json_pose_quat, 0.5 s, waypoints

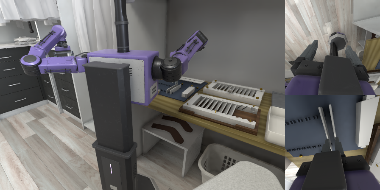R 586 -165 93, 0 2 -100, -29 -96 -2, 19. L 147 536 290, 0 0 -100, 77 -64 0, 94. Base. Camera -672 -415 528, 84 37 -40, 39 -92 -2
{"right": {"position": [0.586, -0.165, 0.093], "rotation": [0.009, -0.989, 0.145, 0.001], "gripper": 0.019}, "left": {"position": [0.147, 0.536, 0.290], "rotation": [0.000, -0.904, -0.426, 0.002], "gripper": 0.094}, "base": [0.000, 0.000, 0.000]}

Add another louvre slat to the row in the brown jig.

{"right": {"position": [0.598, -0.145, 0.044], "rotation": [0.001, -0.990, 0.143, 0.000]}, "left": {"position": [0.147, 0.535, 0.290]}}
